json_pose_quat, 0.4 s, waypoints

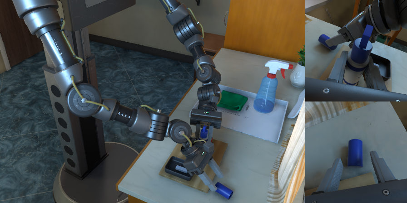R 668 -151 50, 70 2 -71, 2 -100 0, 52. L 572 -60 104, 31 -88 -36, -94 -34 0, 31. Base. Camera 846 -817 827, -44 69 -57, 84 54 0
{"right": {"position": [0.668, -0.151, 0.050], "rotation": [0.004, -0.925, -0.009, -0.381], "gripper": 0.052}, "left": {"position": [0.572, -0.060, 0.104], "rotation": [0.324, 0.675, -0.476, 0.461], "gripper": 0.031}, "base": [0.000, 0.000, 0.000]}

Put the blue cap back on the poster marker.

{"right": {"position": [0.688, -0.146, 0.018]}, "left": {"rotation": [0.325, 0.675, -0.475, 0.461], "gripper": 0.000}}
